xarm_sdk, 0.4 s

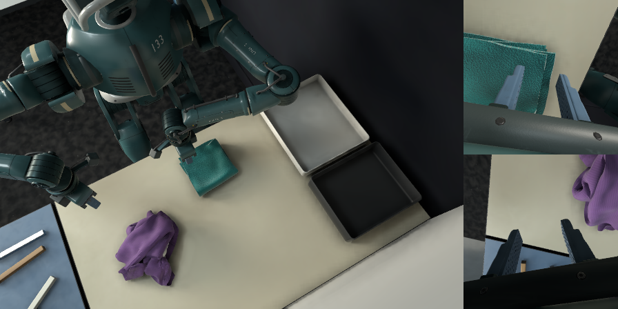R 329 -284 940, 0 0 -100, 87 49 0, 52. L 283 11 817, 0 0 -100, -100 1 0, 43. Base. Camera 747 -44 1807, -36 17 -92, 47 88 -2
right.set_servo_cartesian([329.3, -284.4, 939.5, 179.9, 0.0, 119.4])
right.set_gripper_position(405)
left.set_servo_cartesian([283.2, 10.6, 816.9, 179.9, -0.1, -90.4])
left.set_gripper_position(335)
base.move(0.0, 0.0, 0.0)

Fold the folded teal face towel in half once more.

right.set_servo_cartesian([329.4, -284.3, 939.6, 179.9, 0.0, 119.4])
left.set_servo_cartesian([305.1, 42.4, 821.6, 179.8, 0.1, -90.4])
left.set_gripper_position(427)
base.move(-0.1, 0.0, 0.0)
